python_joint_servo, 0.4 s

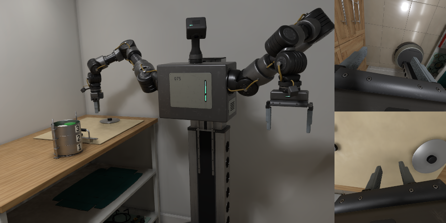R joints 55 142 -91 99 -62 23 -66, -57 -723 970, 0 0 -100, -88 -47 0, 42. L joints -27 132 25 105 -70 33 130, 451 475 1083, 0 0 -100, 0 -100 0, 110. Torso joints 695. Base. Camera 1528 587 1368, -87 -45 -21, -45 89 -4
right.servo_j([0.967, 2.473, -1.588, 1.724, -1.085, 0.398, -1.147])
right.gripper.move(0.042)
left.servo_j([-0.463, 2.307, 0.434, 1.837, -1.230, 0.579, 2.272])
left.gripper.move(0.110)
torso.move(0.695)
base.move(0.000, 0.000, 0.000)

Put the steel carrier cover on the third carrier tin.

right.servo_j([1.069, 2.489, -1.817, 1.472, -1.036, 0.442, -1.202])
left.servo_j([-0.463, 2.308, 0.435, 1.838, -1.230, 0.578, 2.273])
